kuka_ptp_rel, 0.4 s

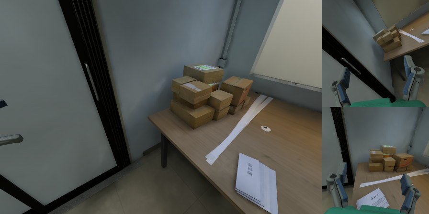R joints 80 124 98 137 3 -19 100, 361 -442 403, 84 54 -7, 53 -83 -17, 116. L joints 119 139 78 142 130 36 -67, 303 454 379, 87 -49 -7, -48 -79 -39, 116. Torso joints 305. Base. Head 10 33. Camera 126 15 580, 83 15 -54, 18 -98 0

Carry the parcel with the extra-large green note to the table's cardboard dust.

R: PTP_REL {A1 0.30, A2 0.05, A3 -0.45, A4 0.22, A5 -0.19, A6 0.14, A7 -0.08}
L: PTP_REL {A1 0.24, A2 0.15, A3 -0.32, A4 -0.02, A5 -0.18, A6 0.14, A7 -0.09}
SET_torso({t1 35.3})
